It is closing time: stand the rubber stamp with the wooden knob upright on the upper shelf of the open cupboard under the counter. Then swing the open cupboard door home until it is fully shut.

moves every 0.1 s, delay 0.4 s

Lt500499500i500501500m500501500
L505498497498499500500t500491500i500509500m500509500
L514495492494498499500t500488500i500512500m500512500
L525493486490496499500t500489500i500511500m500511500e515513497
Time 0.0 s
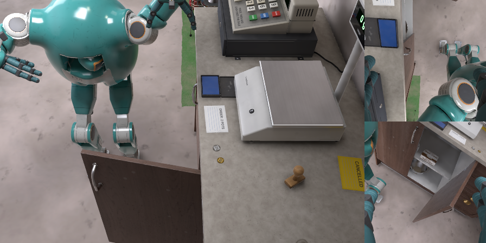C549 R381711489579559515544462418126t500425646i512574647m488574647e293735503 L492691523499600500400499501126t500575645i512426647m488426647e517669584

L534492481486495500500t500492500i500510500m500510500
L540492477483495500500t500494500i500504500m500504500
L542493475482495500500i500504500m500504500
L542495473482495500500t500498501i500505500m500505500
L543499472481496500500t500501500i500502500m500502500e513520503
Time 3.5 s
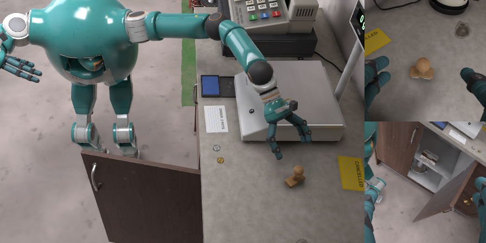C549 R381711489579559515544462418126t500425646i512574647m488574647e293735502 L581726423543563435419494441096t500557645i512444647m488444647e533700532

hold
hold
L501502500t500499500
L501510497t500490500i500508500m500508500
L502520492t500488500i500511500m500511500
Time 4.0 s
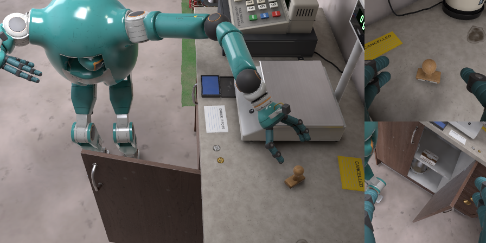C549 R381711489579559515544462418126t500425646i512574647m488574647e293735503 L581728423555558440425503433096t500557645i512444647m488444647e533699531

L506527486t500490500i500511500m500511500
L510528482t500494500i500511500m500511500
L511522483i500511500m500511500
L510514487500500499500t500496500i500512500m500512500
L507506493t500494500i500512500m500512500
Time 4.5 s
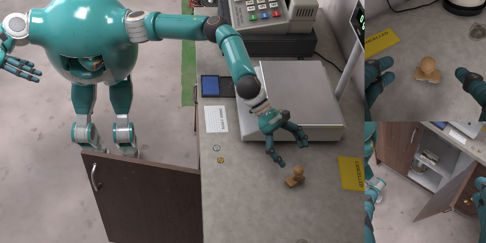C549 R381711489579559515544462418126t500425646i512574647m488574647e293735503 L582734421555559441425502433079t500548645i512452647m488452647e532700529

L502502498t500489500i500512500m500512500
Lt500488500i500513500m500513500
Lt500488500i500513500m500513500
Lt500488500i500506500m500506500
Lt500488500i500505500m500505500
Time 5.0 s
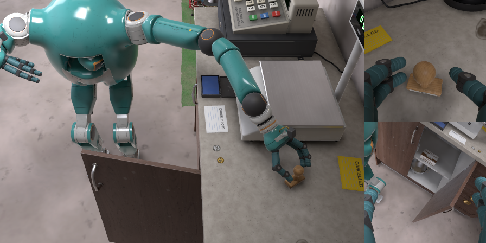C549 R381711489579559515544462418126t500425646i512574647m488574647e293735503 L586743414555559441426503433055t500540646i512468647m488468647e527705519

Lt500497499i500505499m500505499
L500498500t500491496i500512496m500512496
L499490498t500484493i500517494m500518494
L497481494t500482493i500514495m500515494
L491477486t500481493m500515495
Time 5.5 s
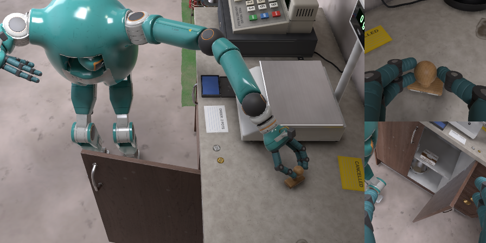C549 R381711489579559515544462418126t500425646i512574647m488574647e293735503 L586744414555558441425503433026t500524646i512481647m488480647e527705519

L486477478m500514495
L486484478t500482493
L490492483i500512496
L495497491500500500500t500483494i500511496m500513495
hold
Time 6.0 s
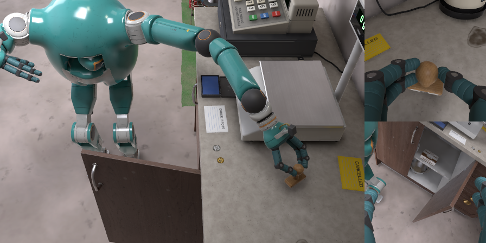C549 R381711489579559515544462418126t500425646i512574647m488574647e293735503 L584735409555559441425503434022t500523645i512485646m488484646e525704515

hold
hold
L491497494499497500500
L480494488499494500500
L468491483498491501500
L460490482497488501500
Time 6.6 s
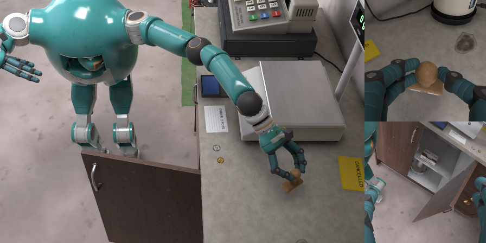C549 R381711489579559515544462418126t500425646i512574647m488574647e293735503 L580732404555559441425503434022t500523645i512485646m488484646e517705506

L453489484497487501500
L450489489497488501500
L449491498497490501500e487479498
L450494508498492501500e497473508
L453497518499494501500
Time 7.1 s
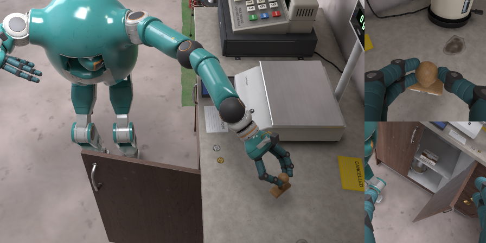C549 R381711489579559515544462418126t500425646i512574647m488574647e293735503 L567729397561558447435500424022t500523645i512485646m488484646e508704499

L456499526
L461502533500499502500
L464504537501500503500e522489523
L465505538502501503500
L466506539503501504500
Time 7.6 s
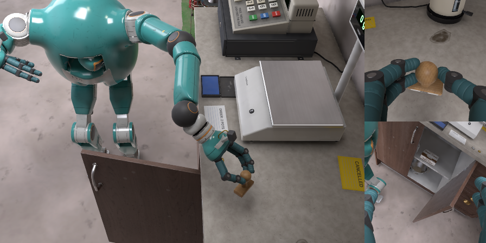C549 R381711489579559515544462418126t500425646i512574647m488574647e293735502 L540725399569557456449496414022t500523645i512485646m488484646e502693500

L468509540505501506500e518501517
L470512540506501508500
L472517539506500510500
L474522538506498511500
L479529534506494511500
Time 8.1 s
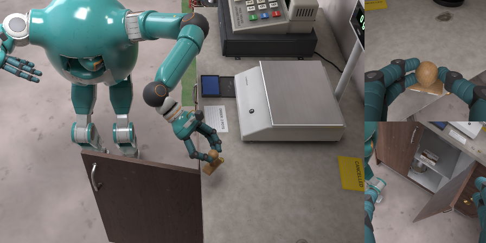C549 R381711489579559515544462418126t500425646i512574647m488574647e293735502 L519726419567560456448496415022t500523645i512485646m488484646e513685513

L485537529506491511500
L491544523505488509500
L495548517503486507500e499510492
L498551512501486504500e496511488
L500551510500487502500e494513485
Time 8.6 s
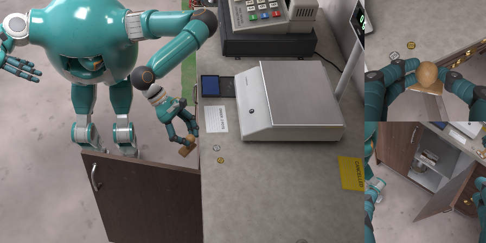C549 R381711489579559515544462418126t500425646i512574647m488574647e293735503 L505737441557574465451496413022t500523645i512485646m488484646e520688519

L502551508499488500500
L504551506499489498500
L508551504499491496500
L511550503499493495500
L514550502500495493500e489523482
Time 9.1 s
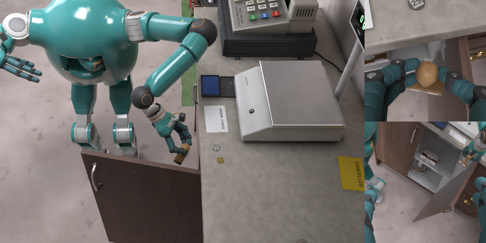C549 R381711489579559515544462418126t500425646i512574647m488574647e293735502 L503764451556581482475496403022t500523645i512485646m488484646e519694514

L516549501501497492500e485525480
L519548500501499490500e486528481
L521547499501501490500e486532484
L521544499502502490500e486534486
L520539499502502490500e485533488
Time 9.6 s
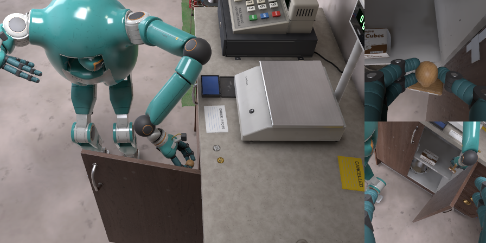C549 R381711489579559515544462418126t500425646i512574647m488574647e293735502 L508792453564576491490496401022t500523645i512485646m488484646e514706503

L516531499502502492500e491530494
L511521499501502495500e498525499
L506511500501501497500e500513501
Le501504501
hold
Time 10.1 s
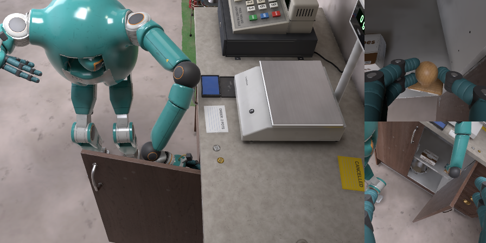C549 R381711489579559515544462418126t500425646i512574647m488574647e293735503 L519817453578563493490501401022t500523645i512485646m488484646e505724495

hold
hold
Le495494497
Le490490494
Le486489492
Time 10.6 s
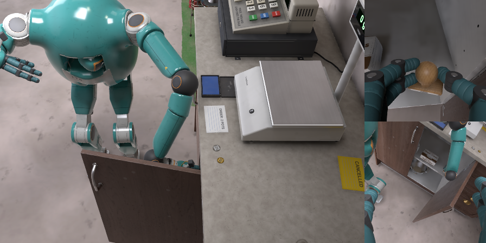C549 R381711489579559515544462418126t500425646i512574647m488574647e293735502 L522823452581559493489504401022t500523645i512485646m488484646e505731494

Le485489492
L500499499e486490493
Le492495496
hold
hold
